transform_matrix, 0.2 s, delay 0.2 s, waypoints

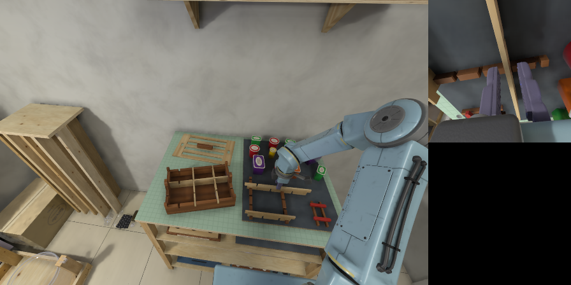R 509 -19 65, 0 0 -100, 100 -1 0, 20. Camera 22 196 740, 73 10 -68, 13 -99 0
matrix: 0.007 1.000 -0.003 0.509 1.000 -0.007 0.003 -0.019 0.003 -0.003 -1.000 0.065; gripper: 0.020

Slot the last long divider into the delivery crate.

matrix: 0.010 1.000 0.001 0.514 1.000 -0.010 0.002 -0.019 0.002 0.001 -1.000 0.048
